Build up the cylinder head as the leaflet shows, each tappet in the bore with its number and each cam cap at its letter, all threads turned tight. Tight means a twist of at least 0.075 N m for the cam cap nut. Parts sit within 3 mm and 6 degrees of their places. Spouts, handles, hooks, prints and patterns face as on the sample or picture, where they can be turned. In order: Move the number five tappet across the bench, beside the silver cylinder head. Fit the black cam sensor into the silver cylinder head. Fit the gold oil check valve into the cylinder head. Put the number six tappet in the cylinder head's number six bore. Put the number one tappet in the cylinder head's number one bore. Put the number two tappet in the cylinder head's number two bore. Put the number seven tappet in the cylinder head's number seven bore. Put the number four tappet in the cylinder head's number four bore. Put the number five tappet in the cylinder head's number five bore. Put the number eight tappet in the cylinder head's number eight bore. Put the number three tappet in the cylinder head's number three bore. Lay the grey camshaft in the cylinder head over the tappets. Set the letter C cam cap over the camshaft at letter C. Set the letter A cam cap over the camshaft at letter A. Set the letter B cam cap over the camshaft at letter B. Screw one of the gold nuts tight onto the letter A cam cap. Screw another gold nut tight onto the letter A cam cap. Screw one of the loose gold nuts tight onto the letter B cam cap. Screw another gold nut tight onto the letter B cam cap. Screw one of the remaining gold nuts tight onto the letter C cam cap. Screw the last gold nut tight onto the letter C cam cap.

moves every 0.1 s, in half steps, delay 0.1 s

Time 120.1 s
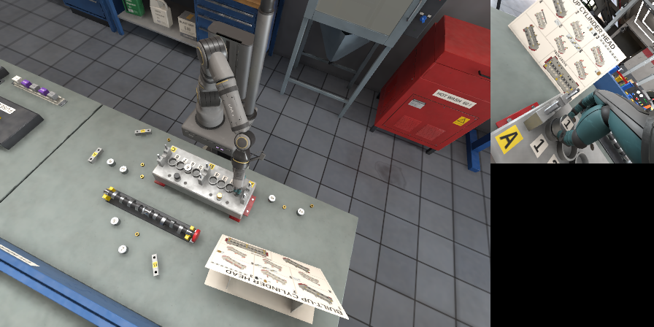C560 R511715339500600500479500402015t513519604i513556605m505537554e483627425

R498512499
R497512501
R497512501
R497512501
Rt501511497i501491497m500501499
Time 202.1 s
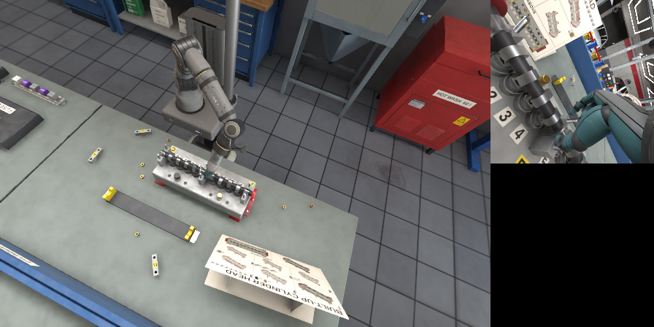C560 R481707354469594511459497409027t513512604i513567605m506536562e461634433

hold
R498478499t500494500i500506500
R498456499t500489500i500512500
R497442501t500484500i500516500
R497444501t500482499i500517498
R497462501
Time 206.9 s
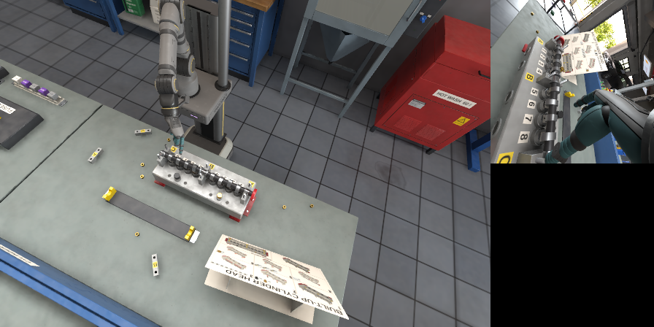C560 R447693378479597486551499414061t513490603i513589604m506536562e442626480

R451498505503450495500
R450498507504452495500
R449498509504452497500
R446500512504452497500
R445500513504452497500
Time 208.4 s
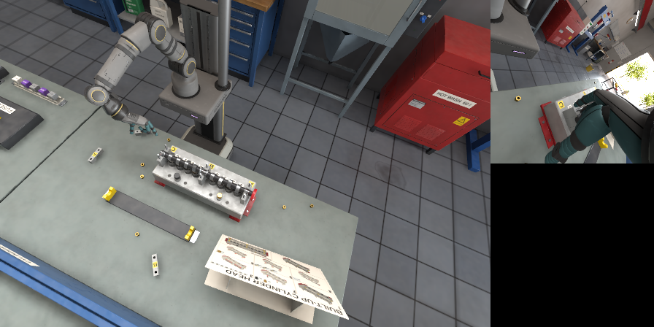C560 R411705396501599490600499502061t513490603i513589604m506536562e423635460

R446586589511478501500
R449586591510482503500
R455588589510488503500
R459586585509490504500
R469574569507494503500
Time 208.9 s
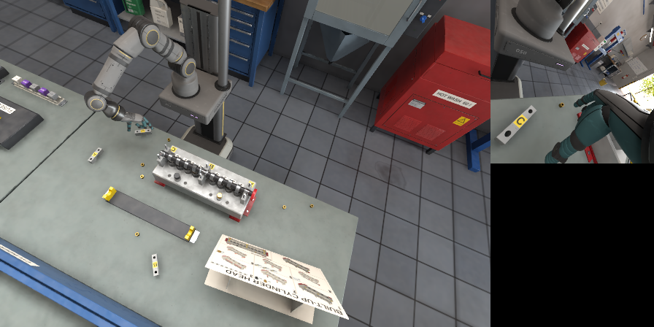C560 R401722414501600496599499517061t513490603i513589604m506536562e419637459

R476556550505494503500
R486532529
R494514513
hold
R500500500
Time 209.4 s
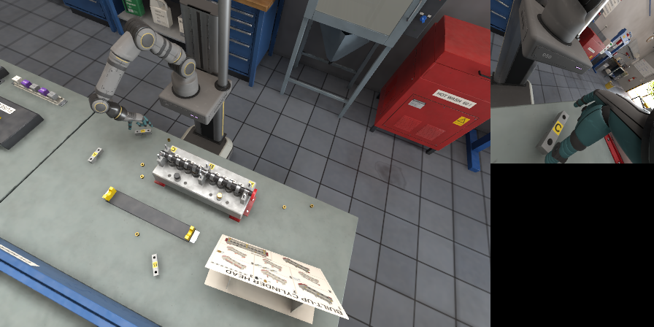C560 R396734424500600500598500520061t513490603i513589604m506536562e415639459

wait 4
R501500498
hold
hold
hold
R498516499
R498532499
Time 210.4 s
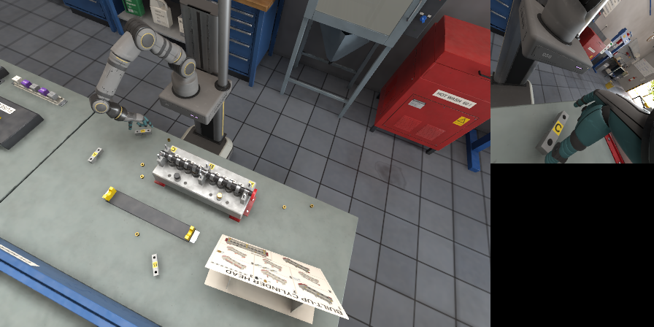C560 R396734424500600500598500520061t513490603i513589604m506536562e415639458

R499544497500502500500
R499542497
R500528500
hold
hold
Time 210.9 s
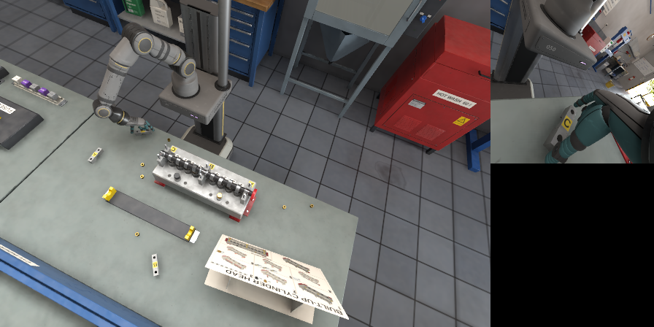C560 R396741424500600500598500519061t513490603i513589604m506536562e413642456

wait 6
Rt500506501i500493501
Rt500509501i500490501
Ri500491501
Rt500506500
Rt500504501i500494501
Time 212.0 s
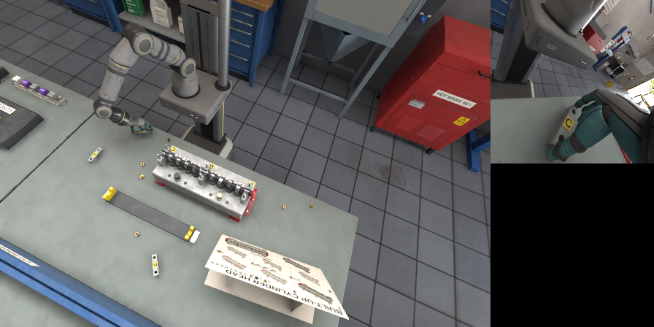C560 R396742424500600500598500519051t513496604i513581605m506536562e413642456

Rt500508502i500490502m500500498
Rt500512502i501486502m500500497
hold
Rm500500497
R500496500i500488501m500500497
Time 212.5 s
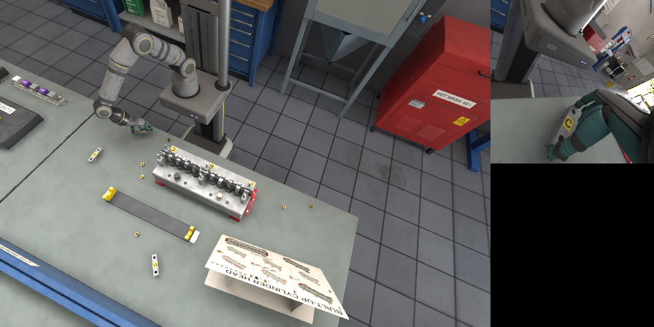C560 R396742424500600500598500519050t513496605i513580605m506536559e413642456

R503478495
R508454488500502500500m500500497
R525428467500506500500
R540414448500514500500
R555408431501522498500m500500498
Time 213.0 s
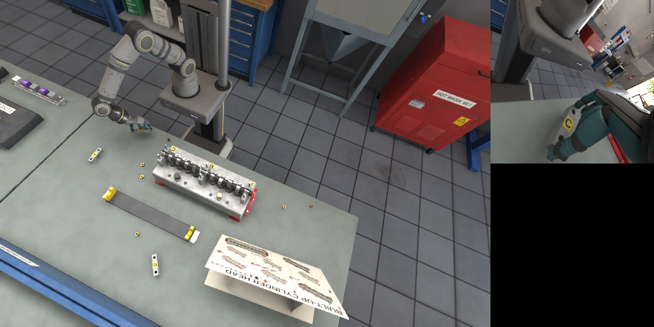C560 R399733421500600500599500517050t513496605i513580605m506536555e417638459

R558410426501532498500
R554418429500538500500
R549428435500544500500m500501499
R544438446498546499500
R537444451498546499500
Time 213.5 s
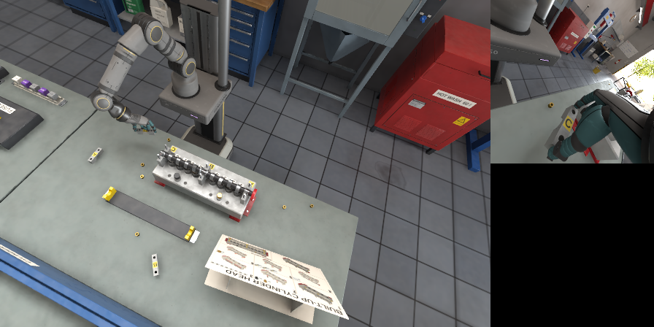C560 R410716406499600501600501491050t513496605i513580605m506537553e425633462

R531448459498546499500
R526452464500546500500
R525454467501546498500
R524456469499548497500
R523458471498548499500
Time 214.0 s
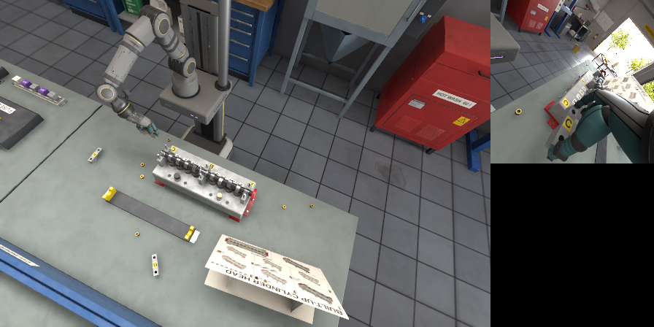C560 R417706398499600501592501461050t513496605i513580605m506537553e429630467

R521460475498546499500
R519464474500546500500
R517468475500546500500
R517474475500546500500
R518478477500546500500
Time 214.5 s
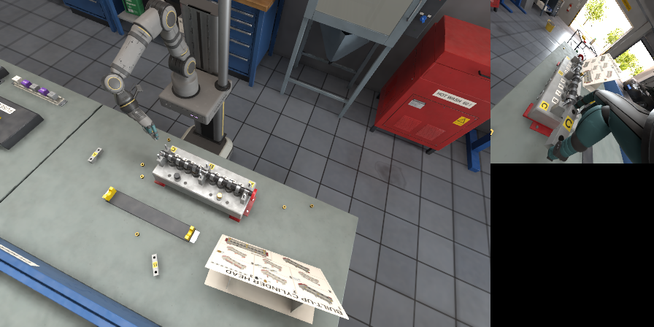C560 R422697391500600500570500429050t513496605i513580605m506537553e436627475

R518482477500546500500
R517484479498546499500
R517486479498546499500
R515486478500546500500
R515488478500546500500
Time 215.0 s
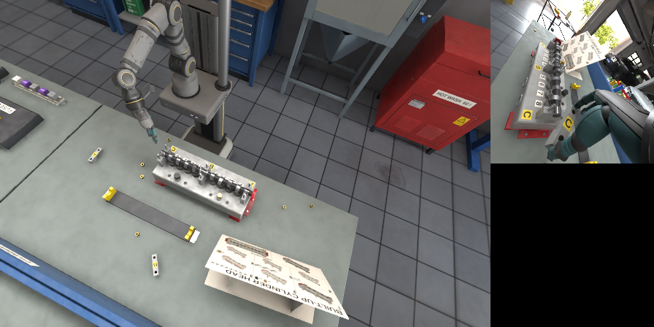C560 R426693386500600500542500409050t513496605i513580605m506537553e439626480

R515490478500548500500
R514492480497548501500
R514492480500548500500
R514496480500546500500
R514500480500546500500
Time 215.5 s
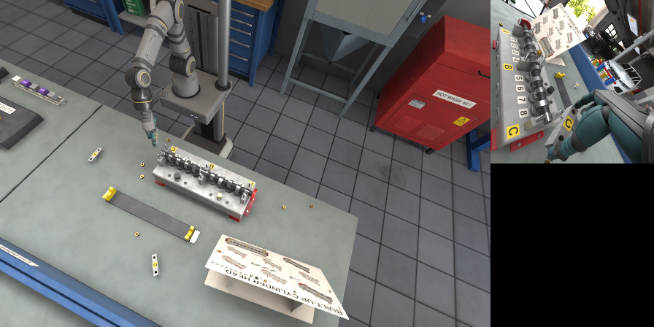C560 R429692382500600500507500400050t513496605i513580605m506537553e442625482

R514508480498546499500
R514514480498546499500
R513522482500546500500
R513526482500544500500
R510524485500538500500
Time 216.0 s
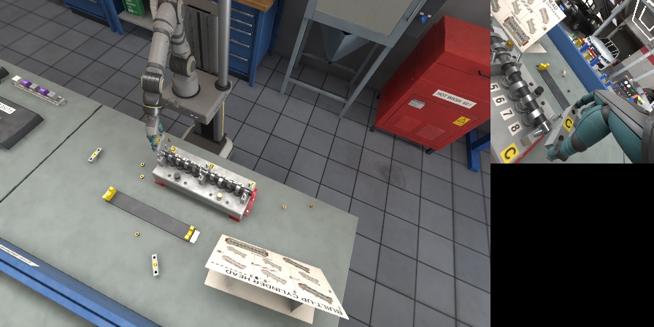C560 R432694378500600500474500404050t513496605i513580605m506537553e442626478

R506520487498530499500
R503512493498518499500
hold
hold
R497498501
